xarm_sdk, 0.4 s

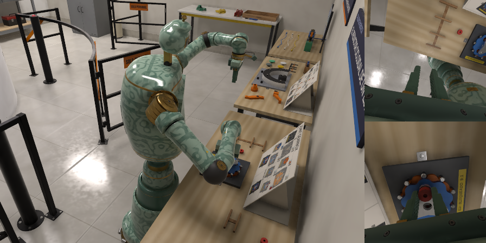R 353 -142 72, 0 1 -100, -96 28 0, 26. L 400 252 349, 0 0 -100, -31 -95 0, 22. Base. Camera 166 -1167 968, -3 84 -54, 100 6 4
right.set_servo_cartesian([352.7, -141.7, 72.2, -179.9, 0.5, -106.3])
right.set_gripper_position(202)
left.set_servo_cartesian([399.7, 251.9, 349.3, -180.0, -0.2, -17.9])
left.set_gripper_position(169)
base.move(0.0, 0.0, 0.0)

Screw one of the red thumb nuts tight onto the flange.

right.set_servo_cartesian([352.8, -142.9, 71.8, -179.9, 0.4, -105.9])
right.set_gripper_position(318)
left.set_servo_cartesian([399.5, 251.3, 349.8, -179.9, -0.2, -17.9])
base.move(0.0, -0.1, 0.0)
